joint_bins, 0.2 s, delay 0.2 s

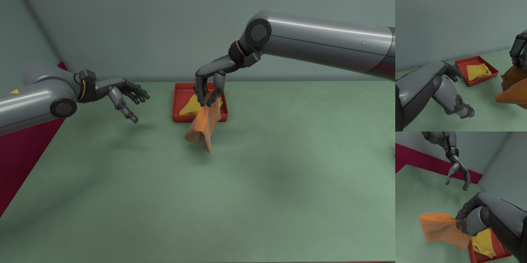R joints 87 66 -73 109 116 -53 -4, 535 -27 204, -20 10 -97, 43 90 0, 0, tips 16 41 122, 24 55 124, 6 57 125, -13 51 121. L joints 41 92 -44 128 85 -33 58, 552 178 169, -6 -59 -80, -100 8 1, 80, tips 17 2 123, 28 -95 125, 6 -95 125, -17 -95 121. Torso joints 585. Base. Head 0 49. Camera 129 0 537, 66 0 -75, 0 -100 0

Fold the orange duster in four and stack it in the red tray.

133 134 120 136 120 138 148 0 128 129 127 128 127 128 128 128 128 128 127 128 127 127 128 129 126 130 132 211 128 128 128 128 128 128 128 128 128 128 128 128 128 128 128 128 128 128
